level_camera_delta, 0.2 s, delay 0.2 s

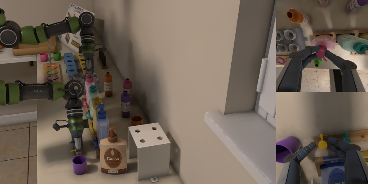R -231 780 1040, -1 100 4, -23 -5 97, 32, tips 0 -25 145, 12 25 147, -12 24 146. L -228 622 1434, -2 99 10, 12 10 -99, 12, tips 0 14 143, 12 -14 146, -12 -16 146. Base. Camera 812, 0 45 89, 100 0 0

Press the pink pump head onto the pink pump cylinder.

R500500501500500500501t500500500i500500500m500500500 L499497501500500500488t500476487i500522490m500524490 B500500500
